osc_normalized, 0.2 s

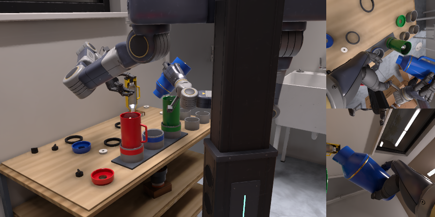R 502 44 355, 91 -41 -2, 32 70 63, 79, tips 15 -1 125, 24 94 126, 7 93 125, -10 42 56, -22 42 51. L 492 247 312, -45 -87 -22, -38 -3 92, 68, tips 15 -5 124, 24 -89 125, 7 -89 125, -10 -40 66, -21 -39 59. Base. Camera -784 312 615, 94 -15 -31, -16 -99 -1

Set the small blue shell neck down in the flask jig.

[-0.023, 0.035, -0.013, -0.221, 0.026, -0.004, -0.34, 0.006, -0.002, 0.000, 0.000, 0.000, 0.000, 0.000, 0.000, 0.000, 0.003, 0.009, -0.011, 0.000, 0.000, 0.000, -0.072, 0.071, 0.011, 0.115, -0.165, -0.123, -0.43, 0.000, 0.000, 0.000, 0.000, 0.000, 0.000, 0.000, 0.000, 0.000, 0.000, 0.000, 0.000, 0.000, 0.000, 0.000, 0.000, 0.000, 0.000]
